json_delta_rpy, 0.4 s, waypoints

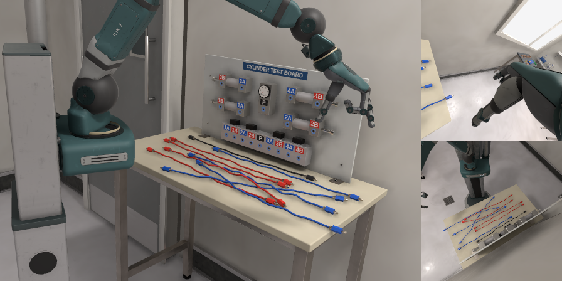R 565 -366 1174, 0 0 -100, 80 -60 0, 72, tips 15 -12 123, 15 105 124, 6 44 75. Base. Camera -114 -1030 1396, 42 85 -31, 90 -43 5

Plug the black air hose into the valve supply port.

{"arm": {"position": {"x": -1.8, "y": 52.9, "z": -14.9}, "rotation": {"roll": 1.0, "pitch": -1.6, "yaw": 1.3}, "grip": 0.52, "thumb": {"thumb_x": 0.0, "thumb_y": 13.9, "thumb_z": 1.4}, "index": {"index_x": 0.0, "index_y": -19.2, "index_z": -3.8}, "middle": {"middle_x": 0.0, "middle_y": 0.1, "middle_z": -0.4}}}
